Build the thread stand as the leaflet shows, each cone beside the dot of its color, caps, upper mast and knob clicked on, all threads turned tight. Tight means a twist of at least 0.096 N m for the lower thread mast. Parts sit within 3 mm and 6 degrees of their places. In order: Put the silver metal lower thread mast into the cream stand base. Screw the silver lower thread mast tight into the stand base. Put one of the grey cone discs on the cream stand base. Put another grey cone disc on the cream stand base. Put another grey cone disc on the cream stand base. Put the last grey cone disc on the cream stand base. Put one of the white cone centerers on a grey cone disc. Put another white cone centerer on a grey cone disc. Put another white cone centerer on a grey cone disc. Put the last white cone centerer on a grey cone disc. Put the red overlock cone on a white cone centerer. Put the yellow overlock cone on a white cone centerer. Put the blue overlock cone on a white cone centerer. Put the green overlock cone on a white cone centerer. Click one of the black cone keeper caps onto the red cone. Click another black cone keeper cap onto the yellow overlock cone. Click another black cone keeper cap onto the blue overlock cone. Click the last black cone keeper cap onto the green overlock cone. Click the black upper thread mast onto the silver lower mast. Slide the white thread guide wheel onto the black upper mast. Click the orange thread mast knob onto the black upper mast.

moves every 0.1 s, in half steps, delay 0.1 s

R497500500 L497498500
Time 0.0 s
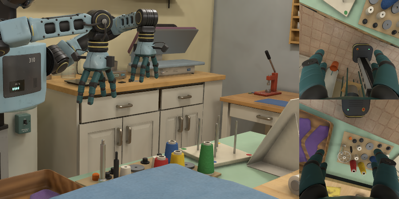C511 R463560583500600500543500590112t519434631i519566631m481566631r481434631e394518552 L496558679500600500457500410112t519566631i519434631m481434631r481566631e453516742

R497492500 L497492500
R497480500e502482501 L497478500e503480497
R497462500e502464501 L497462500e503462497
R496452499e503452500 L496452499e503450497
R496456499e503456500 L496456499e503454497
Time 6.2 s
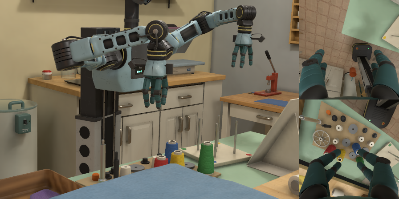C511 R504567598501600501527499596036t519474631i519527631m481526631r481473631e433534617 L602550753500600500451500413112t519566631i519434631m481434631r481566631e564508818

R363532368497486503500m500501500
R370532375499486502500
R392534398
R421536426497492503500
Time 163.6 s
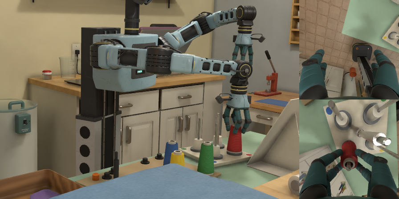C511 R582600658500600500461500592029t519477631i519522631m481522631r481478631e508538638 L603550753500600500451500413112t519566631i519434631m481434631r481566631e564509818

Ri500502500m500502500r500498500
R497484500
R497460500
R489430488
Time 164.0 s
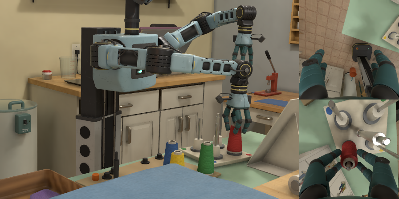C511 R582599658500600500461500592034t519475631i519525631m481525631r481475631e508538638 L603550753500600500451500413112t519566631i519434631m481434631r481566631e564509818

R475402471e474452478
R451402440e455452457
R427422407e428462437
R406456379e405482423
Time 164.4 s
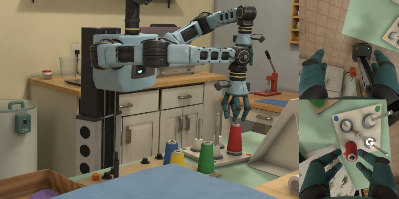C511 R578586653500600500461500592034t519475631i519525631m481525631r481475631e505532635 L603550753500600500451500413112t519566631i519434631m481434631r481566631e564509818

R393486363e391496421
R387508355e386508427
R384518352e383512438
R382520351
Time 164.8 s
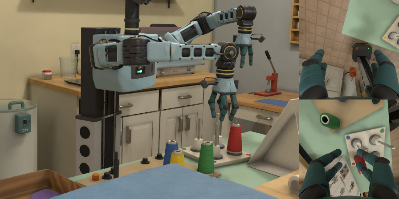C511 R563583632501600500461500592034t519475631i519525631m481525631r481475631e489530623 L603550753500600500451500413112t519566631i519434631m481434631r481566631e564509818

R382522351
R382522351
R382522351
R384522352
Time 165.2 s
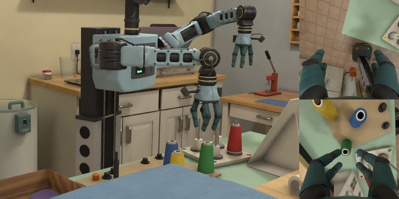C511 R545587609501600500461500592034t519475631i519525631m481525631r481475631e470532615 L603550753500600500451500413112t519566631i519434631m481434631r481566631e564509818

R387522355e426510492
R401524375
R424528404
R449526439
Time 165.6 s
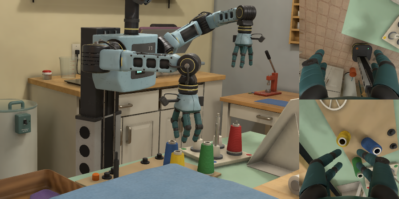C511 R529590587500600501461500592034t519475631i519525631m481525631r481475631e457535614 L602550753500600500451500413112t519566631i519434631m481434631r481566631e564509818

R472518468
hold
hold
hold
